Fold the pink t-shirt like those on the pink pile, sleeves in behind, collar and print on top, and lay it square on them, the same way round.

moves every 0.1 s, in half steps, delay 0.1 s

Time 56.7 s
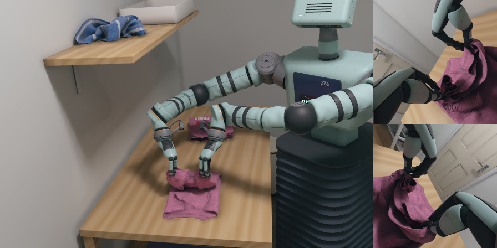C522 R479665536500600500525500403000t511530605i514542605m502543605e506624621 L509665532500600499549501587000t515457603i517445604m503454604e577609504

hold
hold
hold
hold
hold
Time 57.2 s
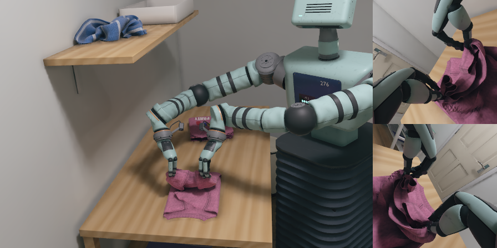C522 R479665535500600500525500403000t511530605i514542605m502543605e506624621 L508665531500600500549500587000t515457603i517444604m503454604e577609504

hold
R502504493503502500500 L505504493503500500500
R501510489506502500500 L506510489506498500500
R499514487507502499500 L507514483507498499500
R498520486510504499500 L507518481509498498500
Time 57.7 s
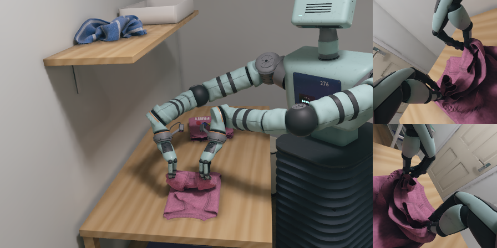C522 R479667534500600502524502403000t511530605i514542605m502543605e506625618 L509667530500600502549499587000t515457603i517445604m503454604e578610502

R497522484511506501500 L508522479511498498500
R497522481510506499500 L508522479511498498500
R497524481510504499500 L510524478511498498500
R497524481511504501500 L509524476510496499500
R498522483511504501500 L508522479510496499500
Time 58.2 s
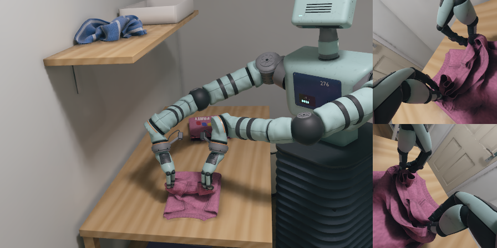C522 R477674529502599512520511403000t511530605i514542605m502543605e506625609 L510674525502599512547489588000t515457603i517444604m503454604e581615496

R497518484508504501500 L508518482510498499500
R499516487506504500500 L508516485509498498500
R502512490506504500500 L505512488507498499500t500484493
R502506496 L505506493
R502498499501500502500
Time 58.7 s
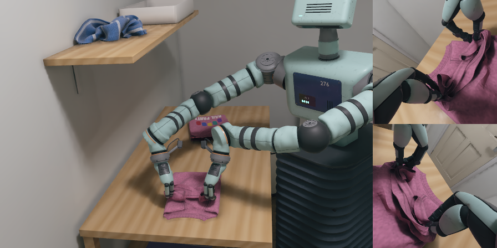C522 R476680526503598520517519403000t511530605i514542605m502543605e508626600 L511680520503598520545480587000t515457603i517444605m503454604e583619492

L503496500
hold
hold
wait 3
R506498495 L506498495
R508498491 L508498491
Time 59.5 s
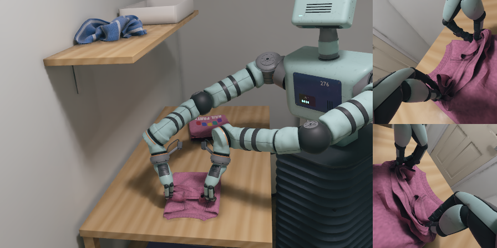C522 R476680525503598520517520403000t511530605i514542605m502543605e508626599 L511680520503598521545480587000t515456603i517444605m503454604e584619492

R511500488 L511500488
R512500487 L511500485
R511498488 L511500485
R509498489 L509500489
hold
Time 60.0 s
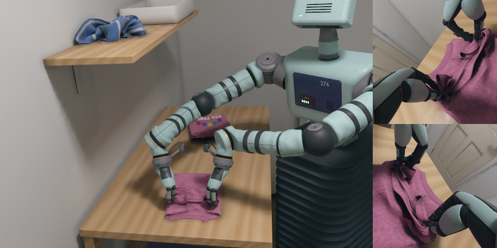C522 R478681522503598520517520403000t511530605i514542605m502543605e509626597 L513681516503598521545480587000t515456603i517444605m503454604e585620489

hold
hold
hold
R503496497496502501500t504518493i502490496m501497498 L503496497496500501500t500489495i500510498m501502499
R503496495491502502500t503504498i502501500m501507500 L502496493490498501500t499506500i500502499m500494500
R503496495489502502500t502489499i502516501m500517500 L501498492489496502500t498521501i500495500m500486501
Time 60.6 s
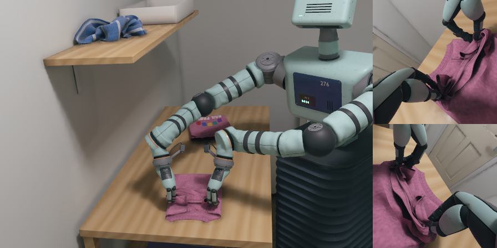C522 R478681521502598518516517403000t511531605i515542605m502543605e509626597 L513681515503598518544482588000t515456604i518444605m503454604e586620488

R503498492489502502500t501485500i502519501m501514500 L502498493489498502500t498525501i500493500m500486501
R503498492490502501500t500483500i502519499m501515500 L502498493490498501500t498525500i500492501m500487501
R503496492490504501500t500491500i501510499m501508500 L501496492490498501500t499514500m500493500
R502496493489504502500 L501496492489498502500m500497500
R503498495489502502500 L502498493489496502500
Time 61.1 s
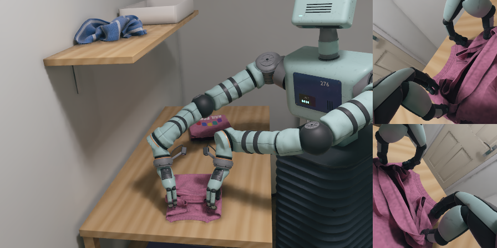C522 R478681518502600508513508401035t513516604i518563605m504563605e509629599 L513681513501600508542492590034t513483604i518437605m503437605e584619491

R503498495490502504500 L500498494489496502500
R503496495490502504500 L500496494490498501500
R505496496
L503498497498500501500
hold
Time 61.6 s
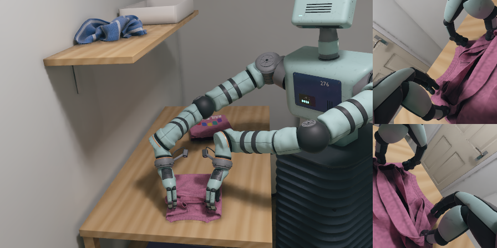C522 R478682516500600500512500401036t513515604i517563605m504563605e510631602 L512682511500600500540500591035t512485605i518437605m503437605e583619493

R503496500
hold
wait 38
R503490500497500500500 L501488502497500500500
R503482500493498501500 L501480502493502501500
R504476502491498502500 L500478503491504502500
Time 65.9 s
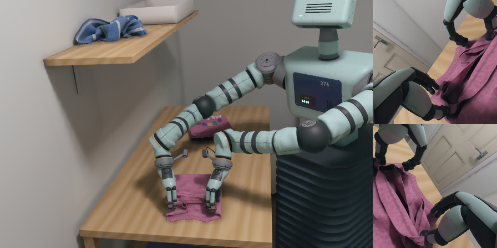C522 R478681516500600499512499401036t513515604i517563605m504563605e510631602 L512681511500600499540501591035t512485605i518437605m503437605e583619493

R507474502491496502500 L498476501491504502500
R507476502490496501500 L498476501490504501500
R507478502489496502500 L498478504490504501500
R508484503489494502500 L497484505489504502500
R508490506489494502500 L497490508487506501500
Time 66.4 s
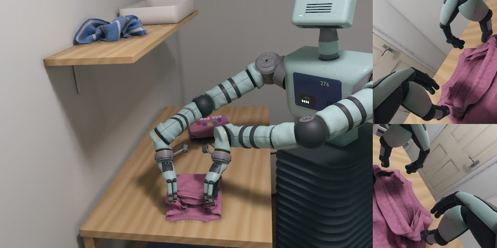C522 R478675516498599490515490402036t513515604i517563605m504563605e509632607 L511676511499600490544509589035t512485605i518437605m503437605e582616494

R512496519490492504500 L497494521489508499500
R515498532490490504500 L496496535490510501500
R516498542490490504500 L496498544490510501500
R516498545490490504500 L497500548490510501500
R513500539491492502500 L500500543490508501500e489500539
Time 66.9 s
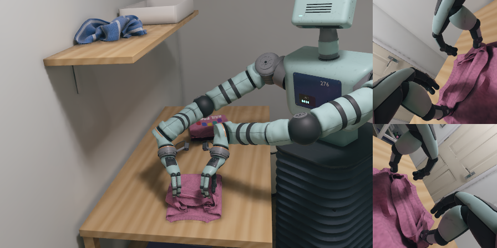C522 R481675523496598479523481405036t513515604i517563605m504563605e510636617 L509675518497598480551519584035t512485605i518437605m503437605e579616502

R511502530494492502500 L502500533493508501500e491498532
R509510522 L503508521497504500500
R506516513 L505518514
R505522509 L505522512500500500500
R504520507 L502518509
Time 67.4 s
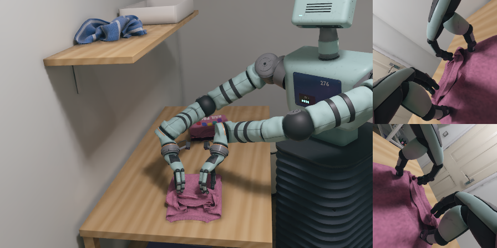C522 R483678531496597475529477407036t513515604i517563605m504563605e513639625 L508678527496597475555523580035t512485605i518437605m503437605e577618510

R504510505 L503510503
R504500502
hold
hold
hold
hold
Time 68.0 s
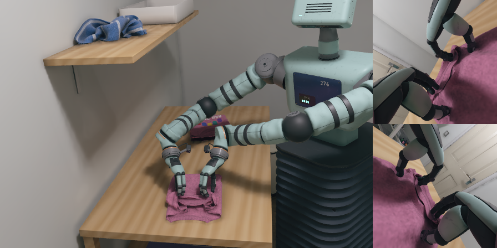C522 R483681532496597475529477407036t513515604i517563605m504563605e514640626 L508681528496597474555523580035t512485605i518437605m503437605e578619512

hold
R501496492 L503496492
R498496483500502500500 L504496483
R498496480 L503498479500498500500
R500498479499502498500 L501498480
R498496480 L501496480501498502500
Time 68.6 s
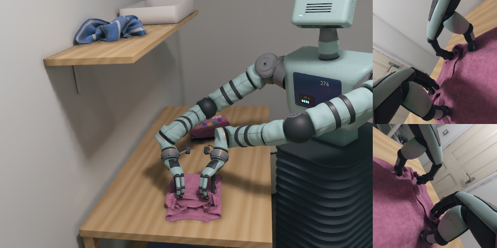C522 R483681528496597475528477407036t513515604i517563605m504563605e513640623 L508681524497597474554523581035t512485605i518437605m503437605e578619510

R498496483500502500500 L503496479500498503500
R500496482 L503496479498498501500
R498496480500502500500 L503496482500498500500
R498496480 L503496482
R500496482498502501500 L503496479500498500500
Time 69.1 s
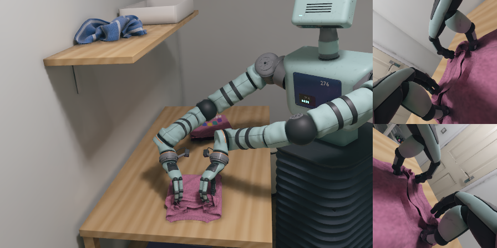C522 R481681523497597474526476406036t513515604i517563605m504563605e513640617 L508681519496597474553524582035t512485605i518437605m503437605e579619506

R500496482498504501500 L503496479
R500496482t500501500 L503498482501498502500
R500496482 L501498480
R498498483500502500500 L503496482498498501500
R501496489t500501501 L504496489
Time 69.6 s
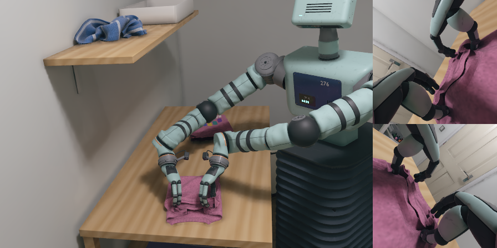C522 R480681517496596474524476406035t513515604i517563605m504563605e513640612 L508681513496597475551524583035t512485605i518437605m503437605e579619503

hold
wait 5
Rt500500499
hold
hold
hold
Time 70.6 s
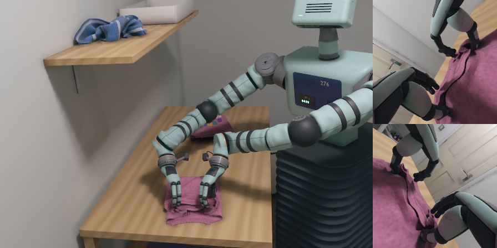C522 R480681517496596474524476406035t513516604i517563605m504563605e513640611 L508681512496597474551524583035t512485605i518437605m503437605e580619502

hold
hold
hold
hold
Rt499500500
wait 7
Rt500500501
hold
Rt501500500
Rt501501500
hold
hold
hold
hold
hold
Rt500500499
hold
hold
hold
hold
hold
Rt499500500
hold
hold
Rt500500501
hold
Rt500501501
hold
Rt500501500
R502494490 L502494490
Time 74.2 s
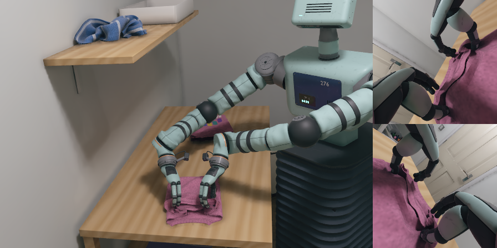C522 R480681517496596474524476406035t513515605i517563605m504563605e513640611 L508681512496597474551524583035t512485605i518437605m503437605e580619502

R499490474 L500490473
R497486463503500500500 L500484460503498500500
R497480457506498500500 L500480457507498499500
R497476463507498499500 L502476463507498499500
R499474474507498499500 L504474475507498499500
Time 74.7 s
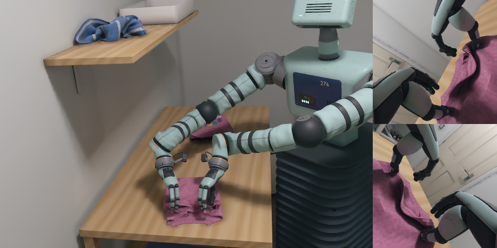C522 R479678508497597477524478406035t513516605i517563605m504563605e513637602 L507678504497597477550521584035t512485605i518437605m503437605e581617497

R501474486510498499500 L505474488510496499500e503480482
R502474496513500499500 L506474498513496499500
R500472500513502499500 L506472500513496499500
R501470502513502499500 L507470502513498499500
R503470503513502499500 L510474502511498498500
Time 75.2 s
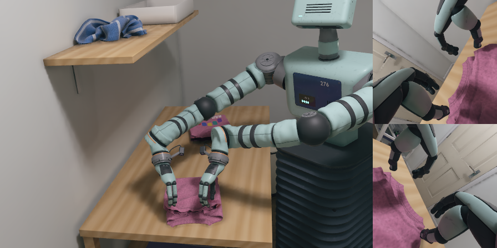C522 R478672506498599487524488404035t513516605i517563605m504563605e511630595 L508671502498599488547512587035t512485605i518437605m503437605e582612491

R503472503513500499500 L511474504513496497500
R501474504513500497500 L510474505514496498500
R502476506513502497500 L508476506513496499500
R502478506513502499500 L510478505513496499500
R504478507514502501500 L509480508513498499500
